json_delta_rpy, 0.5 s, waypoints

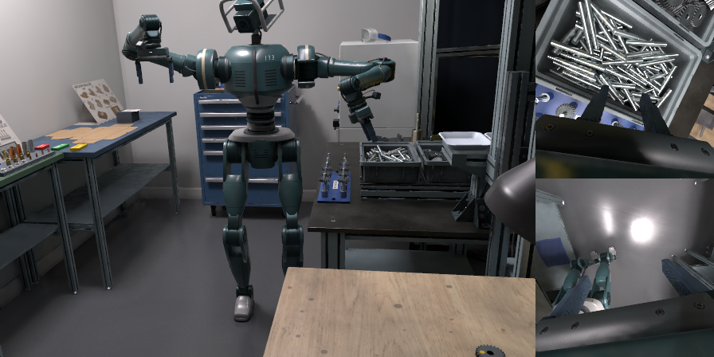R 309 -368 1227, 0 0 -100, 0 -100 0, 110. L 402 445 1000, 7 39 -92, 98 13 13, 49. Base. Camera 2158 184 1410, -95 -7 -30, -6 100 -4

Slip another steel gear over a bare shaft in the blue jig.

{"right": {"position": {"x": 0.0, "y": 0.1, "z": 0.0}, "rotation": {"roll": -0.1, "pitch": 0.0, "yaw": 0.0}}, "left": {"position": {"x": 37.2, "y": 192.4, "z": -3.5}, "rotation": {"roll": -6.1, "pitch": -5.9, "yaw": 24.2}}, "base": {"forward": 0.2, "left": -0.2, "turn_left": 0.0}}
